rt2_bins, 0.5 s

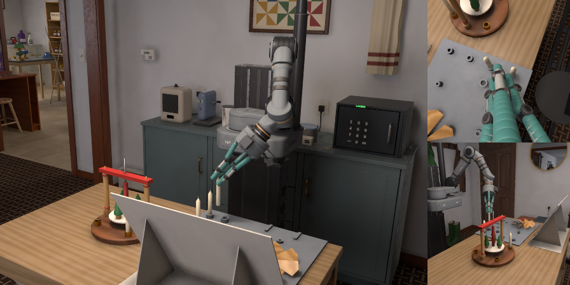R 470 109 163, 36 -54 -76, -51 -80 33, 16. Base. Camera 1651 778 675, -83 -48 -27, -51 86 2

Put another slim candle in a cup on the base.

0 176 58 152 128 128 165 242 128 128 128
